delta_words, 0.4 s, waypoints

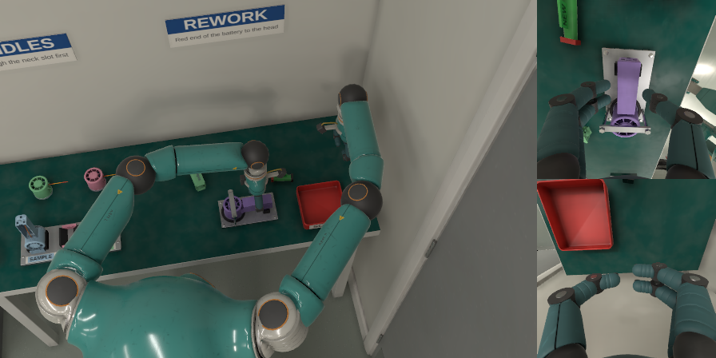R 206 1483 941, 0 100 -1, -17 1 98, 15, tips 0 -17 129, 12 15 130, -12 15 130. L -39 1561 826, 0 100 0, 17 0 -98, 44, tips 0 31 146, 12 -30 146, -12 -30 146. Base. Camera 2429, 0 87 49, 100 0 0

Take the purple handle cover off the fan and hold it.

R right 0 close 1t500500499i500500500m500500500 L down 8 near 1 cw 1 open 1t500500500i500498501m500498501 B500500500
